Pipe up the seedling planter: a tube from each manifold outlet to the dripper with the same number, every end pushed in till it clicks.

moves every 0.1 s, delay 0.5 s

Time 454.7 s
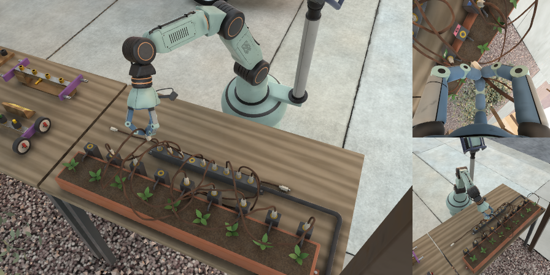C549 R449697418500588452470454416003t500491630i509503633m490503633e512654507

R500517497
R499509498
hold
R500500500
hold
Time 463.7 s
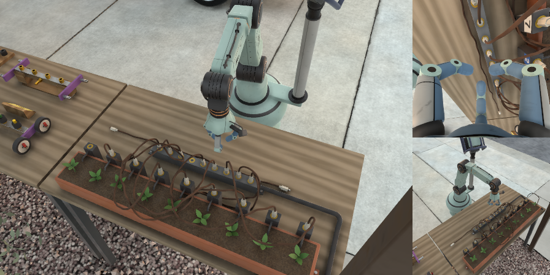C549 R509718428506600501403506475030t500477633i520511632m480511632e529648510

R538512493498524490500
R537513492497524490500
R537515492495524491500
R537518492494524491500
R533522492494524492500
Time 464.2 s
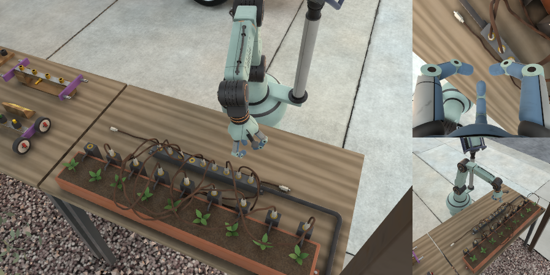C549 R531723424523597494405524521030t500477633i520511632m480511632e532647511

R527528491493524493500
R520532492493523494500
R511531495494519495500
R504528496495513497500
R502521497497507498500
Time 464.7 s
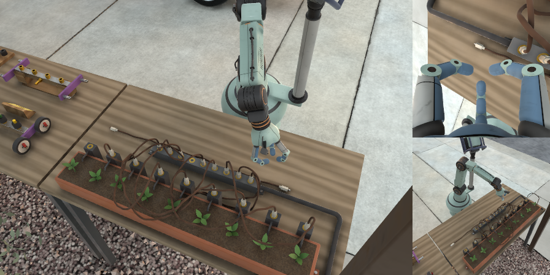C549 R551732418532591474429542557030t500477633i520511632m480511632e534645516

R501513498498504499500
R500506499
hold
hold
R502505496
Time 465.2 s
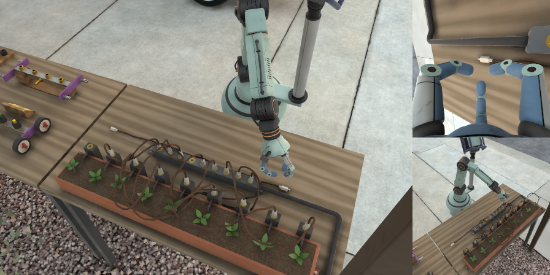C549 R559747414528584454456554572030t500477633i520511632m480511632e535646515

R504509491
R506514489500501500500
R506518489
R506518491
R504516493
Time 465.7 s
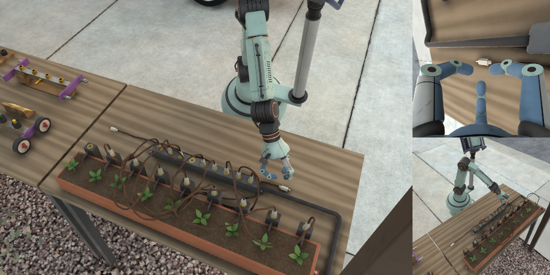C549 R559750413527584452458555572030t500477633i520511632m480511632e535646513

R502513496
R501508499
R502504504
R503500508
R505499511
